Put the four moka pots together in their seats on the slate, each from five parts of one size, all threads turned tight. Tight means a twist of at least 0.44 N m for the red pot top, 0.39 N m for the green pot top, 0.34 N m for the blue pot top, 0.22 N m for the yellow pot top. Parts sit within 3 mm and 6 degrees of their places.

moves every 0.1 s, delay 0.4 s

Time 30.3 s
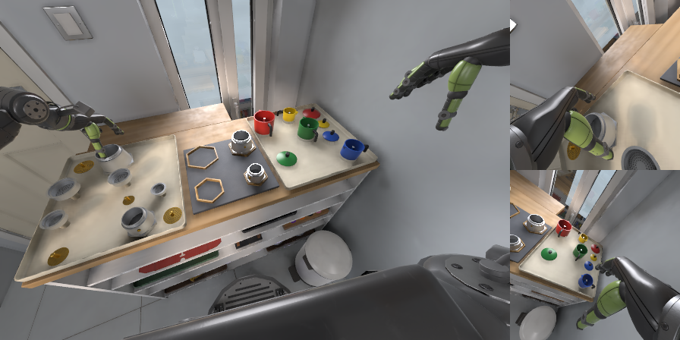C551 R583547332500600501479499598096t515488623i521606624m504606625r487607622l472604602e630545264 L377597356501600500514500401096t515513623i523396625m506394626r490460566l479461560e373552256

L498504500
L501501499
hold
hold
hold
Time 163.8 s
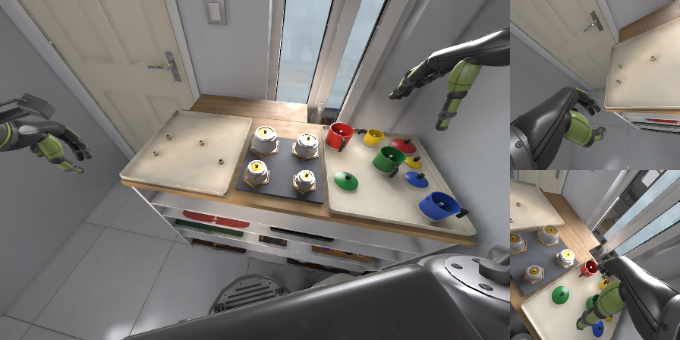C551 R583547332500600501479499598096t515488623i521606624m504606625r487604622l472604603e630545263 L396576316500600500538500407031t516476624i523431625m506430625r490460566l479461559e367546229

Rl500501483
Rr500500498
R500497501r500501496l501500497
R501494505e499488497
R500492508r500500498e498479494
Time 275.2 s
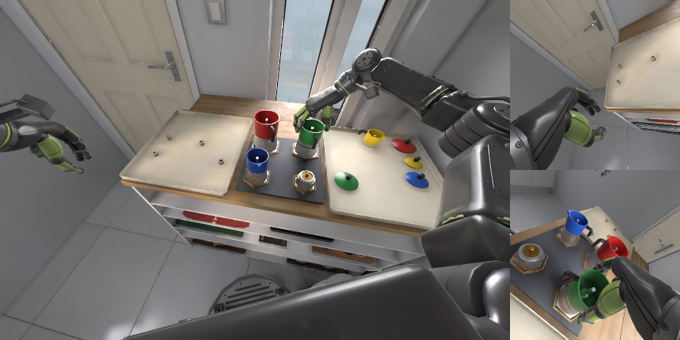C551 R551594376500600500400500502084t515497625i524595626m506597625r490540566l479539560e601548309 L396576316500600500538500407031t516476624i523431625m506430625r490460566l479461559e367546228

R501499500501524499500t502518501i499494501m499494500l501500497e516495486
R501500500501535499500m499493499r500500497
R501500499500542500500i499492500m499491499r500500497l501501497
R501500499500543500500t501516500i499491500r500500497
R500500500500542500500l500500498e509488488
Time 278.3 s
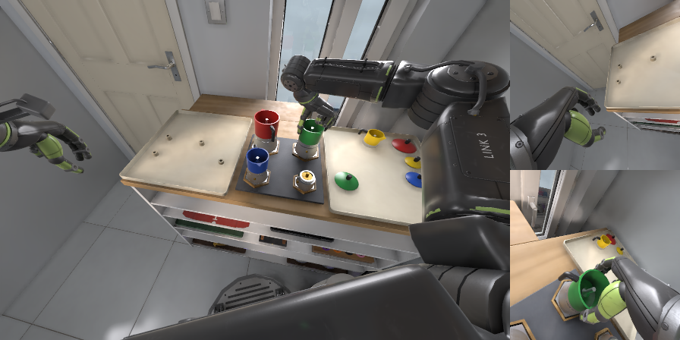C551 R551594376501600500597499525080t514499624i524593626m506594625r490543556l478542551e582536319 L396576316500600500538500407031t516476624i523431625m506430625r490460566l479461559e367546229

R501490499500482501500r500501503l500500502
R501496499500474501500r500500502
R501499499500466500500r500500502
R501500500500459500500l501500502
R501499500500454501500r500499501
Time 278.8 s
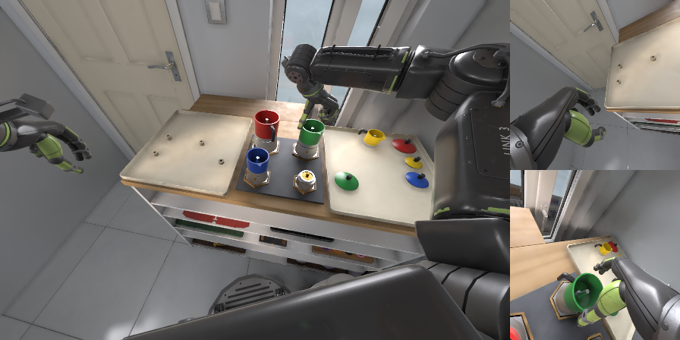C551 R551587376501600500592499540094t515492624i524601626m506602625r490541563l478540556e585530316 L396576316500600500538500407031t516476624i523431625m506430625r490460566l479461559e367546229

R501498499500452501500
R501498499500452500500l500499501
R501500499500452500500e526510478
R501500499500454501500
R501499499500456501500
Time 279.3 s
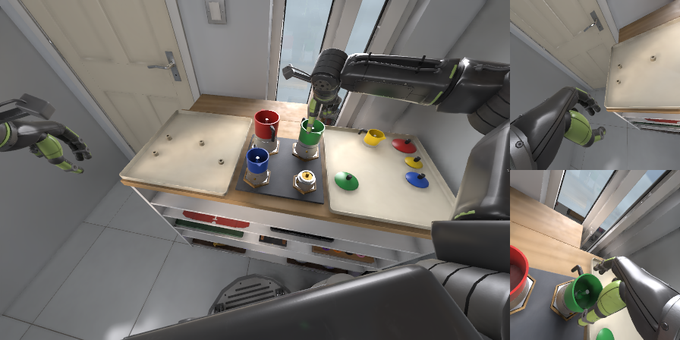C551 R551587376500600500543500590094t515492624i524601626m506602625r490540566l479540559e600532308 L396576316500600500538500407031t516476624i523431625m506430625r490460566l479461559e367546228

R501499499499458501500
R501499500499460501500
R500498500500460501500
R500498499501459501500e492515512
R500499498500460501500
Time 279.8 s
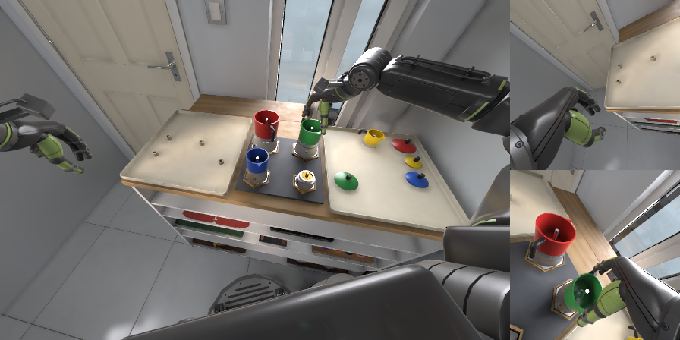C551 R551587376501600500459500591095t515492624i524601626m506602625r490540566l478539560e612539298 L396576316500600500538500407031t516476624i523431625m506430625r490460566l479461559e367546229

R500503498500463501500
R499511499501472500500
R500519499501483500500
R500515499500491500500
R501508498500496500500
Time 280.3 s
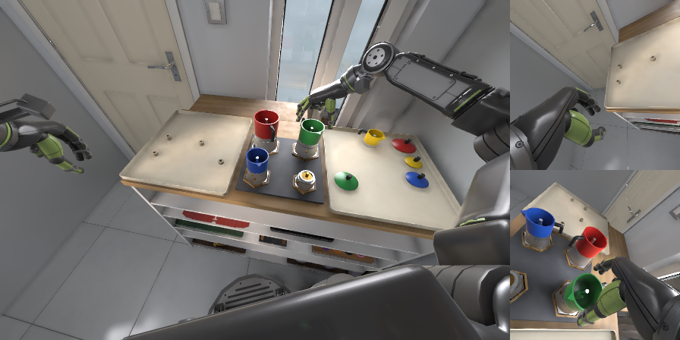C551 R551587376500600500409500541095t515492624i524601626m506602625r490540566l478539560e609545302 L396576316500600500538500407031t516476624i523431625m506430625r490460566l479461559e367546229

hold
hold
R500499499t500501500i500499500m500499500
R500501500t500512500i500488500m500488500
R500502500500501500500
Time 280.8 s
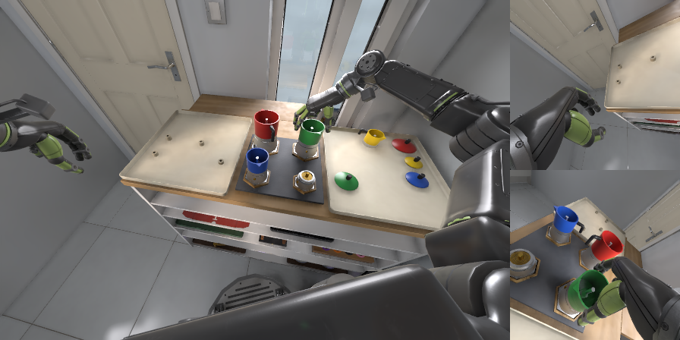C551 R551594376500600500402500518095t515492624i524601626m506602625r490540566l478539560e605549306 L396576316500600500538500407031t516476624i523431625m506430625r490460566l479461559e367546228

R500501499500502500500t500511500i500490500m500488500
R500499499500503500500t500502500i500503500m500495500
R501499499500511499500t501506501i500499500m500498500
R501500499500521499500t502513501i499495501m500495500r500501498l501500498
R501500498500531500500t502519500i499491500m500492499r500500497e515493485
R500500498500539500500r500500497l501501497
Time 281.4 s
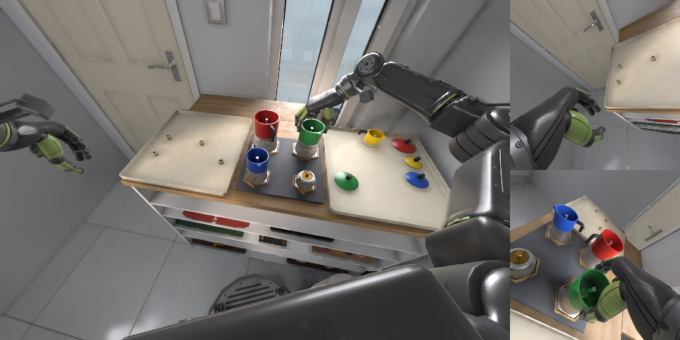C551 R551595376500600500402500520075t515501624i524591626m506591625r490540566l478539560e605549306 L396576316500600500538500407031t516476624i523431625m506430625r490460566l479461559e367546228

R500500499500542500500i499492500m500491499r500500497
R499500499500541500500t503516500r500500497l501500497
R499500500501541499500r500500497l500500498
R499500500501542499500r500500497l500500498
R499500500500544500500r500501497l500500498e491498510
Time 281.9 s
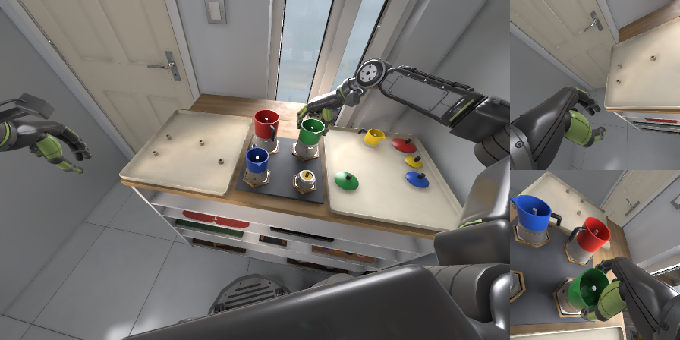C551 R551594376501600500420501560072t514504625i524591626m506591625r490540563l479539557e611546300 L396576316500600500538500407031t516476624i523431625m506430625r490460566l479461559e367546229

R499500500500545500500
R499500500501542500500t503517500r500501498l500501498
R500500500501534500500
R500500500500522499500
R500500500500511499500r499501499l500501499
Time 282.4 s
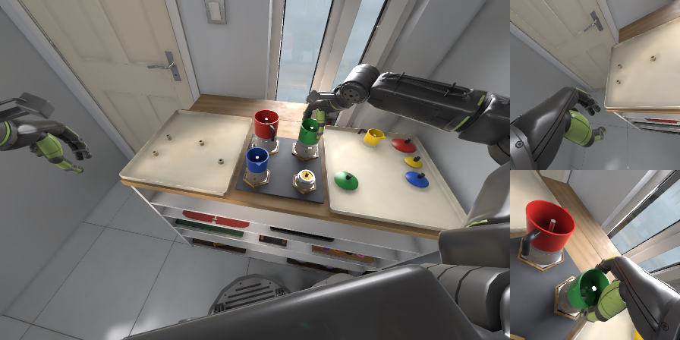C551 R551594376500600500484500599072t514503625i524591626m506590625r490540559l479540554e611544300 L396576316500600500538500407031t516476624i523431625m506430625r490460566l479461559e367546229

hold
hold
R500500500500499500500t503514500i500494500m500494499r500501499
Rt501505500i500498500m500498500r500501500
R500499500500499500500t500499500i500501500m500501500r500499500
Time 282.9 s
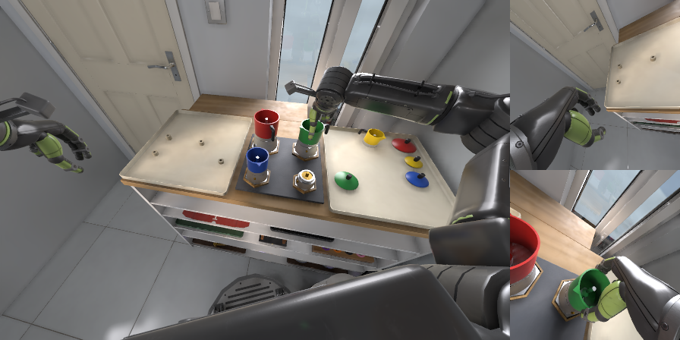C551 R551594376500600501534499594072t514503625i523590626m506590625r490541557l478541552e605542307 L396576316500600500538500407031t516476624i523431625m506430625r490460566l479461559e367546229

Rt500497500i500503500m500503500r500499501
R500498499t500496500i500505500m500505500
R500495499t501491500i500509500m500511500r500499502l500499501
R500485499500496500500t501493500i500508500r500499506l501498505
R499476499500492500500t501496500l500499504
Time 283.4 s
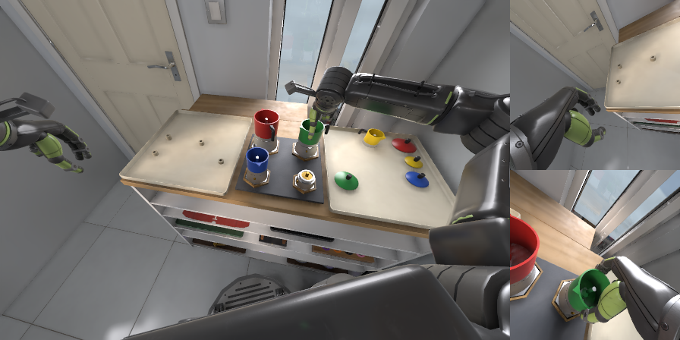C551 R551594376500600501534499594074t514501624i523590626m506590625r490542556l478541551e605543307 L396576316500600500538500407031t516476624i523431625m506430625r490460566l479461559e367546229

R500479499500487500500l500499503
R501489499500483500500m501500500r500500502l500500502
R501497499499481500500r500500502
R501499499499479500500r500500502l501500502e509500491
R501499499500473500500r500500502
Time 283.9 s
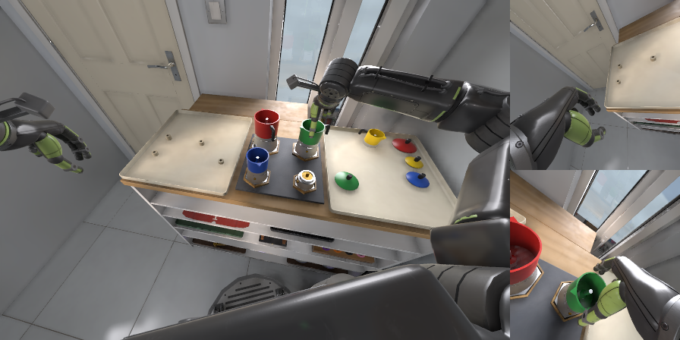C551 R550589376500600501528499596094t515492624i524601626m506601625r490540561l478540555e605541305 L396576316500600500538500407031t516476624i523431625m506430625r490460566l479461559e367546229

R501500499500468501500r500500502l500500502
R501510499500474501500l500500502
R501519499501483500500
R500517499500490500500
R500509499500495500500
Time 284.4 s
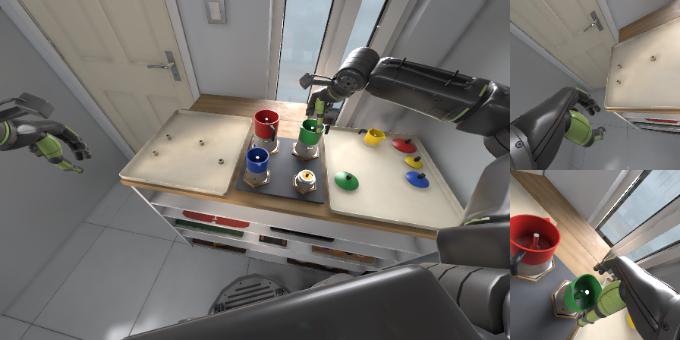C551 R551586376501600500489500599094t515492624i524601626m507601625r490540565l479539558e611542301 L396576316500600500538500407031t516476624i523431625m506430625r490460566l479461559e367546229

R500503499
hold
hold
hold
R500499499500501500500t500512500i500489500m500488500
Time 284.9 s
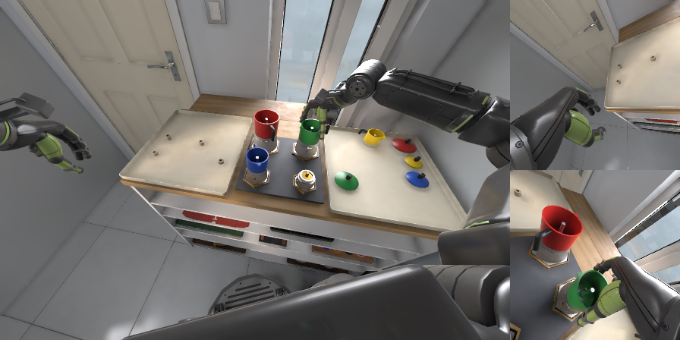C551 R551593376501600500460500592094t515492624i524601626m507601625r490540566l478539560e613546298 L396576316500600500538500407031t516476624i523431625m506430625r490460566l479461559e367546229

R500499498500502500500
Rt500510499i500490499m500488500
R501498499500503500500t500494500i500496500
R501498499500511500500t500505501i500499500m500497500
R500499499500520500500t501519501i499495501m499493500r500500497l501500498
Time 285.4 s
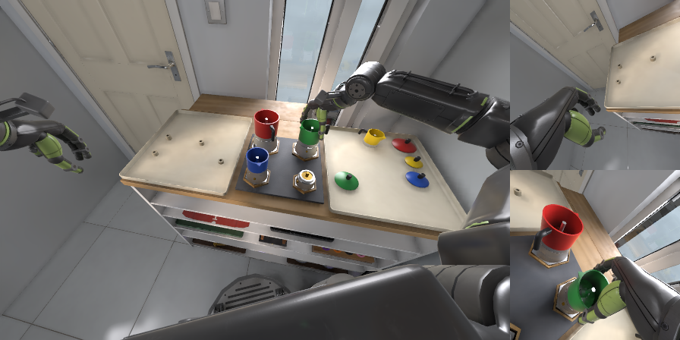C551 R551594376501600500461500592081t515498625i523594626m507595625r490540566l478539560e613546298 L396576316500600500538500407031t516476624i523431625m506430625r490460566l479461559e367546229

R501501499500532500500t502531498i499489500m499487498e490493510
R501501499501542500500t501529498i499485500m499484498r500500497l501500497
R501501500501546499500i499484500m500483497r500500497
R501501500500546500500r500500497l501500498
R502501500500546500500r500500497l500500498
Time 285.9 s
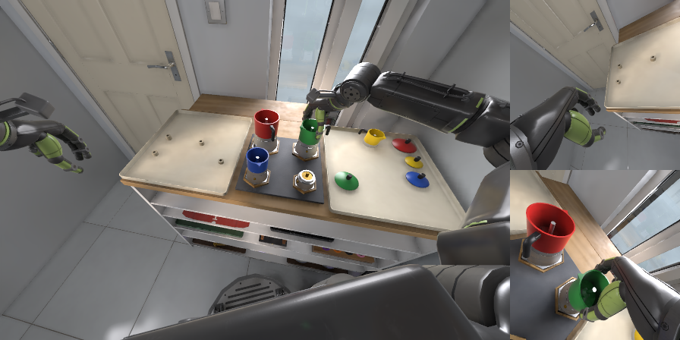C551 R550594376500600500481500598073t515503625i524590626m507591626r490540565l479539559e612545299 L396576316500600500538500407031t516476624i523431625m506430625r490460566l479461559e367546229

R502501499500546500500i498486500m499484498r500500497l500500498e465494525
R502501498500543499500
R502501498500539499500r500501497l500501498
R502501498500532500500e474500514
R502501497499526500500e478494510
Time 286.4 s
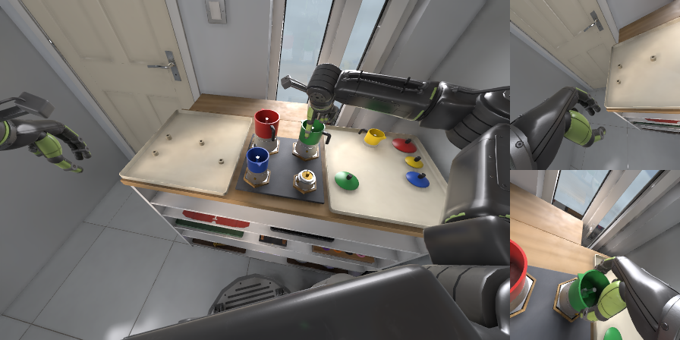C551 R551594376500600500561500579071t515503625i524589626m507589625r490540560l479540555e600542310 L396575316500600500538500407031t516476624i523431625m506430625r490460566l479461559e367546229

R502501497499520500500t508528499r500501499l500501498e481489507
R502502496499515500500t512528499
R502501496t515528499m497482498r500501499e493496502
Rt517528499r499501499
Rt518528498i495487499m497482497r499501499
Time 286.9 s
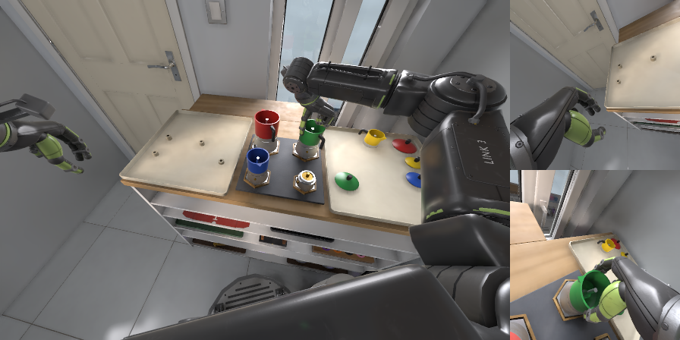C551 R551595376500600501595499531071t507504624i526588626m508591625r490541557l478541553e586541318 L396576316500600500538500407031t516476624i523431625m506430625r490460566l479461559e367546228

Rt519528498r500502499
Rt513522500i497490500m498486498r500501500
Rt502508501i500496501m500496500r500499500
Rt495499500i502501501m502503501e497496500
R500500500500501500500t495497500i501503500m502505500
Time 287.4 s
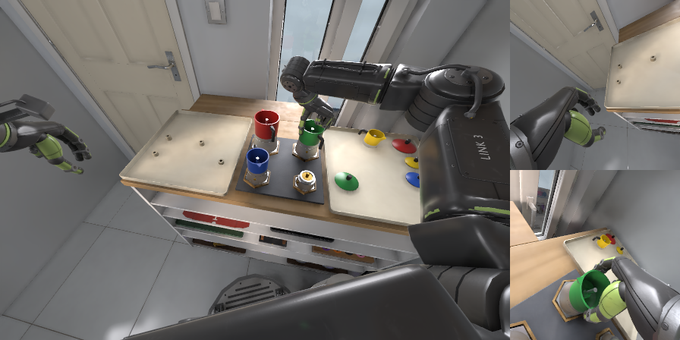C551 R551595376501600500597499524071t508503624i526589626m509590625r490542556l478541551e582538319 L396576316500600500538500407031t516476624i523431625m506430625r490460566l479461559e367546228

Rt497496500i501504500m501506500e496493500
R501499499t503492500i499509500m499509500r500499502l500499504
R501494499t506493500i498507500m498506500r500499506l500499503
R501484499t506497500r500499505l501498506e497487498
R502475499t504500500i498501499l501500503e497480496
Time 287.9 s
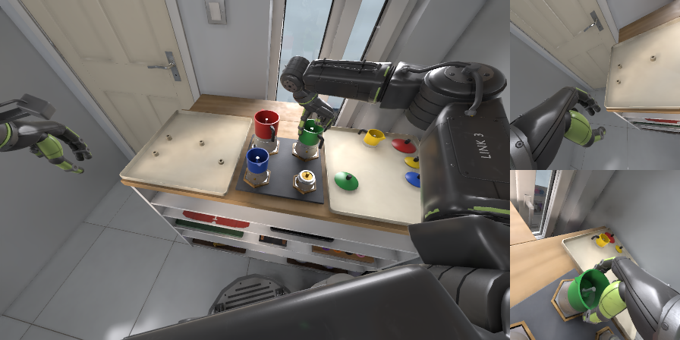C551 R551595376501600500597499523077t507500624i527591626m509593625r490542556l478541551e582537319 L396576316500600500538500407031t516476624i523431625m506430625r490460566l479461559e367546229

R508474500r500501504l500500503e502483494
R517479502500499500500t502500500l500500502
R526487505500495500500t501500500
R533495506500490500500r500500502
R540502507500486500500l501500501
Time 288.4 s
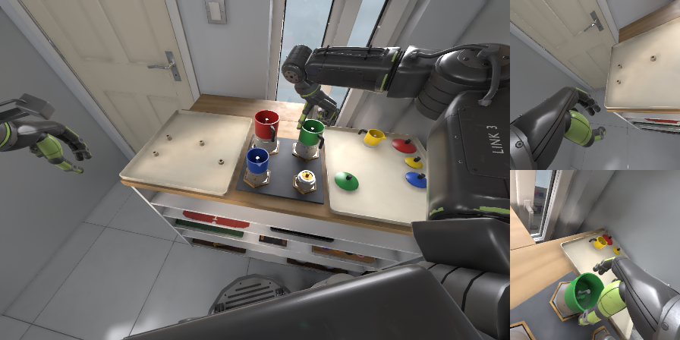C551 R552588376500600500597500522090t514494624i524599626m507600625r490540562l479540557e581531318 L396576316500600500538500407031t516476624i523431625m506430625r490460566l479461559e367546228

R544507508500484501500r500499501
R548510509500483501500
R550511509501484500500
R551512509501485500500
R551512510501485500500
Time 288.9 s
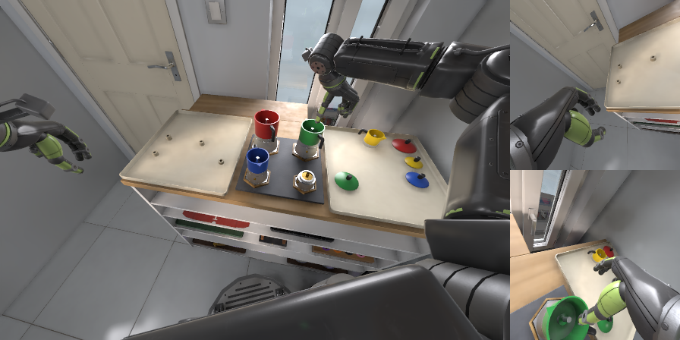C551 R568584379501600500592500538091t515494624i524600625m507600625r490541566l479540559e592529312 L396576316500600500538500407031t516476624i523431625m506430625r490460566l479461559e367546228

R551512510500484500500
R550511510500484500500e517510484
R548511509501484500500e515509484
R544511508501484500500e511509489
R538513507501486500500
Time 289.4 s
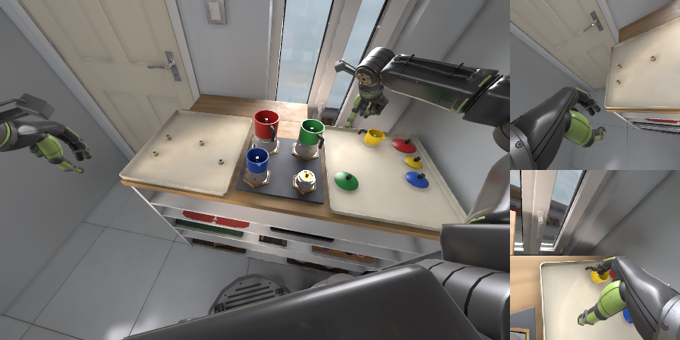C551 R595591385500600500577500564091t515494624i524600625m507600625r490540566l479540559e609537301 L396576316500600500538500407031t516476624i523431625m506430625r490460566l479461559e367546229

R532515506501489500500
R523518504501494500500
R515519503
R507513501
R501506500500500500500
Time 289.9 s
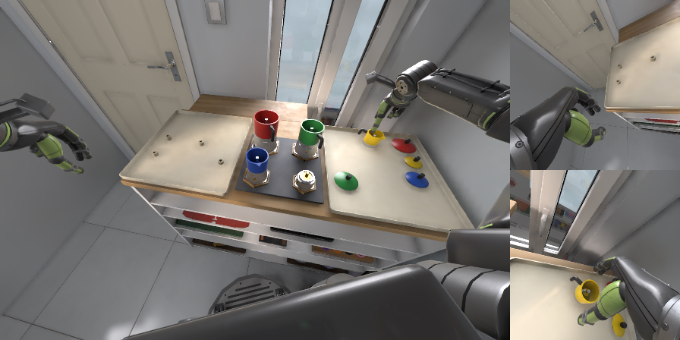C551 R620599391500600500555500584091t515494624i524600625m507600625r490540566l479540559e616543294 L396576316500600500538500407031t516476624i523431625m506430625r490460566l479461559e367546229

hold
hold
hold
hold
hold
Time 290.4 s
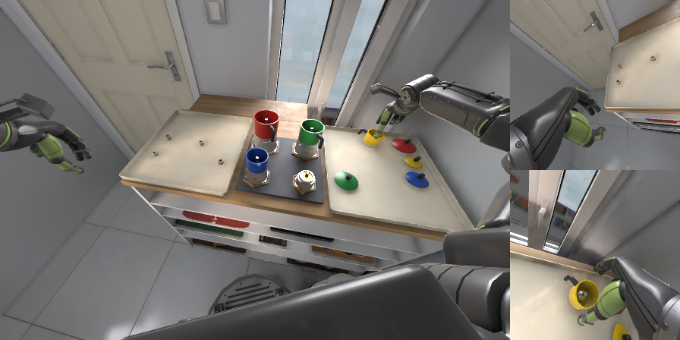C551 R624606392500600500553500585091t515494624i524600625m507600625r490540566l479540559e616546295 L396576316500600500538500407031t516476624i523431625m506430625r490460566l479461559e367546229

R499498498
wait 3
R500509497t500512500i500488500m499488500
R499518496
R499518496t500511500i500489500m500488500
R499512498t500510500i500489500m500488500
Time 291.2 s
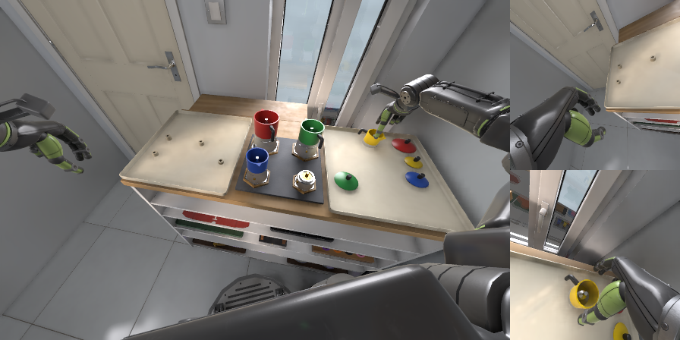C551 R624606392500600500553500585091t515494624i524600625m507600625r490540566l479540559e616546295 L396576316500600500538500407031t516476624i523431625m506430625r490460566l479461559e367546229

R500505499t500502500i500498500m500496500
Rt500505500i500498500m500498500
R499499499i500496500m500495500
Ri500495500m500495500
Rt500498500i500495500
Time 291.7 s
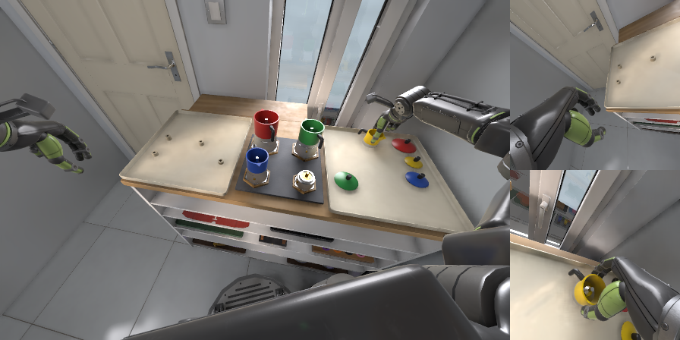C551 R624613390500600500553500585059t515509625i524583626m506583626r490540566l479540559e616548295 L396576316500600500538500407031t516476624i523431625m506430625r490460566l479461559e367546229

R500496499t500504500i500499500
R498485498t501511499i499497500m500496499r500500498l500500499
R496471496t501519498i499494499m500493498r500500497l500500497
R488462491t501519498i499493499m500492498e505487492
R479459485t501519498i499490499m500490498r500500497
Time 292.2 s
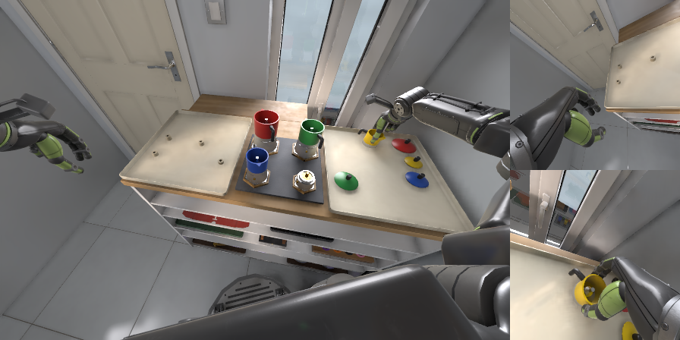C551 R624613391500600500553500585055t515509625i524580626m506580626r490540566l479540559e616548295 L396576316500600500538500407031t516476624i523431625m506430625r490460566l479461559e367546229

R471464479500499500500r500500497l501501498
R467472477500497500500l501501498
R469479479500491500500r500500497l500501498
R473485481499485500500
R473488480499482500500r500501497l500500498
